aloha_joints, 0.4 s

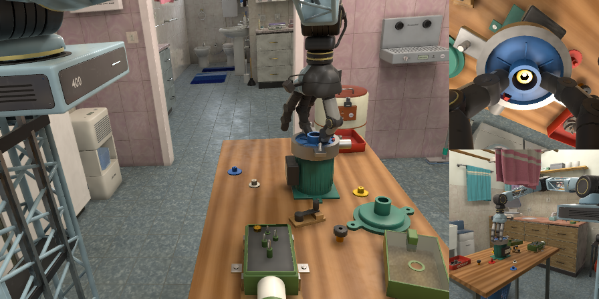R joints 33 81 73 111 -86 70 -44, 644 185 162, -1 3 -100, -49 87 3, 32, tips 0 -29 175, 30 94 176, 0 27 178, -30 94 176. Torso joints 678. Base. Camera 486 -658 488, -8 92 -39, 100 6 -7
[0.577, 1.413, 1.281, 1.932, -1.507, 1.222, -0.768, 0.21, 0.000, -0.029, 0.175, 0.030, 0.094, 0.176, 0.000, 0.027, 0.178, -0.030, 0.094, 0.176, 0.678, 0.000, 0.000, 0.000]

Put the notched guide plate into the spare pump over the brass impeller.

[0.579, 1.413, 1.279, 1.934, -1.509, 1.219, -0.762, 0.26, 0.000, -0.033, 0.175, 0.030, 0.094, 0.177, 0.000, 0.031, 0.177, -0.030, 0.094, 0.177, 0.678, 0.000, 0.000, 0.000]
